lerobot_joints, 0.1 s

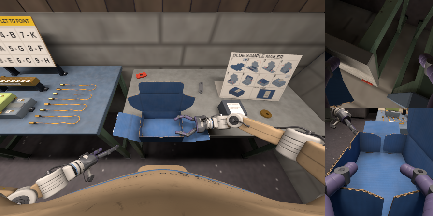R joints 38 36 -72 68 -32 50 110, 354 -81 877, 0 99 -13, 100 1 1, 60, tips 0 -38 146, 0 38 147. L joints 30 69 -121 119 50 -20 -8, 252 298 801, 66 -34 -67, -1 89 -45, 113, tips 0 65 146, 0 -64 147. Torso joints 552. Base. Head 0 54. Camera 88 1 1412, 58 0 -81, 0 -100 0
{"right_j1.pos": 38.2, "right_j2.pos": 35.7, "right_j3.pos": -71.9, "right_j4.pos": 67.7, "right_j5.pos": -32.2, "right_j6.pos": 49.8, "right_j7.pos": 110.3, "right_grip.pos": 47, "right_thumb_x.pos": 0.0, "right_thumb_y.pos": -38.4, "right_thumb_z.pos": 146.0, "right_index_x.pos": 0.0, "right_index_y.pos": 38.0, "right_index_z.pos": 147.0, "left_j1.pos": 29.7, "left_j2.pos": 68.7, "left_j3.pos": -121.0, "left_j4.pos": 118.6, "left_j5.pos": 49.9, "left_j6.pos": -20.4, "left_j7.pos": -8.2, "left_grip.pos": 89, "left_thumb_x.pos": 0.0, "left_thumb_y.pos": 65.2, "left_thumb_z.pos": 146.2, "left_index_x.pos": 0.0, "left_index_y.pos": -64.2, "left_index_z.pos": 146.5, "t1.pos": 552.5, "forward.pos": 0.0, "left.pos": 0.0, "turn_left.pos": 0.0, "pan.pos": -0.1, "tilt.pos": 54.3}

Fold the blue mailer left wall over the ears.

{"right_j1.pos": 37.8, "right_j2.pos": 35.3, "right_j3.pos": -72.0, "right_j4.pos": 66.8, "right_j5.pos": -31.7, "right_j6.pos": 50.4, "right_j7.pos": 109.6, "right_grip.pos": 47, "right_thumb_x.pos": 0.0, "right_thumb_y.pos": -39.1, "right_thumb_z.pos": 146.0, "right_index_x.pos": 0.0, "right_index_y.pos": 37.0, "right_index_z.pos": 147.0, "left_j1.pos": 28.6, "left_j2.pos": 68.3, "left_j3.pos": -119.1, "left_j4.pos": 115.8, "left_j5.pos": 51.1, "left_j6.pos": -18.1, "left_j7.pos": -6.5, "left_grip.pos": 89, "left_thumb_x.pos": 0.0, "left_thumb_y.pos": 65.4, "left_thumb_z.pos": 146.2, "left_index_x.pos": 0.0, "left_index_y.pos": -64.2, "left_index_z.pos": 146.5, "t1.pos": 551.9, "forward.pos": -0.1, "left.pos": 0.0, "turn_left.pos": 0.0, "pan.pos": -0.1, "tilt.pos": 54.3}
